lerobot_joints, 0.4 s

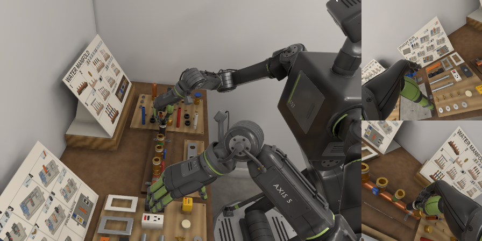R joints 44 30 -40 107 25 -94 46, 537 -172 947, 0 0 -100, 100 -9 0, 0, tips 15 40 125, 24 57 125, 7 51 125, -10 40 66, -22 39 60. L joints 74 59 -50 107 64 -90 39, 519 299 1113, 0 0 -100, -100 0 0, 96, tips 15 12 123, 21 -106 124, 4 -106 125, -13 -107 122, -28 -104 102. Torso joints 451. Base. Camera 584 650 1635, -11 -76 -64, -99 8 8
{"right_j1.pos": 43.6, "right_j2.pos": 30.3, "right_j3.pos": -39.8, "right_j4.pos": 106.9, "right_j5.pos": 24.8, "right_j6.pos": -93.5, "right_j7.pos": 46.3, "right_grip.pos": 0, "right_thumb_x.pos": 15.0, "right_thumb_y.pos": 40.1, "right_thumb_z.pos": 124.7, "right_index_x.pos": 24.0, "right_index_y.pos": 57.0, "right_index_z.pos": 125.4, "right_middle_x.pos": 6.6, "right_middle_y.pos": 51.0, "right_middle_z.pos": 125.4, "right_ring_x.pos": -10.0, "right_ring_y.pos": 40.0, "right_ring_z.pos": 65.9, "right_little_x.pos": -21.6, "right_little_y.pos": 38.8, "right_little_z.pos": 59.9, "left_j1.pos": 74.2, "left_j2.pos": 58.7, "left_j3.pos": -49.7, "left_j4.pos": 106.8, "left_j5.pos": 64.3, "left_j6.pos": -89.8, "left_j7.pos": 38.7, "left_grip.pos": 100, "left_thumb_x.pos": 15.0, "left_thumb_y.pos": 12.0, "left_thumb_z.pos": 123.1, "left_index_x.pos": 21.1, "left_index_y.pos": -105.6, "left_index_z.pos": 124.2, "left_middle_x.pos": 4.0, "left_middle_y.pos": -106.2, "left_middle_z.pos": 125.3, "left_ring_x.pos": -12.6, "left_ring_y.pos": -106.9, "left_ring_z.pos": 121.5, "left_little_x.pos": -28.1, "left_little_y.pos": -104.4, "left_little_z.pos": 102.2, "t1.pos": 450.7, "forward.pos": 0.0, "left.pos": 0.0, "turn_left.pos": 0.0}

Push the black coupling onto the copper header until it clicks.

{"right_j1.pos": 42.0, "right_j2.pos": 31.2, "right_j3.pos": -41.5, "right_j4.pos": 106.0, "right_j5.pos": 23.9, "right_j6.pos": -90.3, "right_j7.pos": 47.4, "right_grip.pos": 0, "right_thumb_x.pos": 15.3, "right_thumb_y.pos": 47.0, "right_thumb_z.pos": 121.9, "right_index_x.pos": 22.4, "right_index_y.pos": 50.1, "right_index_z.pos": 124.0, "right_middle_x.pos": 5.7, "right_middle_y.pos": 46.0, "right_middle_z.pos": 122.3, "right_ring_x.pos": -10.0, "right_ring_y.pos": 40.0, "right_ring_z.pos": 62.9, "right_little_x.pos": -20.6, "right_little_y.pos": 38.8, "right_little_z.pos": 56.9, "left_j1.pos": 74.2, "left_j2.pos": 58.5, "left_j3.pos": -49.8, "left_j4.pos": 106.6, "left_j5.pos": 64.2, "left_j6.pos": -89.8, "left_j7.pos": 38.7, "left_grip.pos": 100, "left_thumb_x.pos": 15.0, "left_thumb_y.pos": 11.9, "left_thumb_z.pos": 123.1, "left_index_x.pos": 21.1, "left_index_y.pos": -105.6, "left_index_z.pos": 124.2, "left_middle_x.pos": 4.0, "left_middle_y.pos": -106.2, "left_middle_z.pos": 125.3, "left_ring_x.pos": -12.6, "left_ring_y.pos": -106.9, "left_ring_z.pos": 121.5, "left_little_x.pos": -28.1, "left_little_y.pos": -104.4, "left_little_z.pos": 102.2, "t1.pos": 450.4, "forward.pos": 0.0, "left.pos": 0.0, "turn_left.pos": 0.0}
